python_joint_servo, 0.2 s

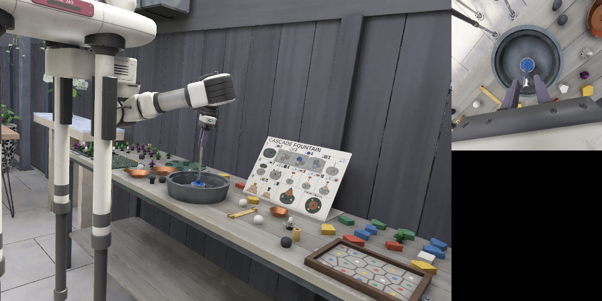R joints 67 107 -83 121 -66 87 -97, 622 -16 229, -9 6 -99, 49 87 1, 30. Torso joints 689. Base. Camera -300 -1004 446, 73 67 -17, 69 -72 11
arm.servo_j([1.174, 1.865, -1.449, 2.111, -1.147, 1.524, -1.691])
arm.gripper.move(0.030)
torso.move(0.689)
base.move(0.000, 0.000, 0.000)

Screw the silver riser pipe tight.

arm.servo_j([1.160, 1.839, -1.420, 2.142, -1.216, 1.568, -1.975])
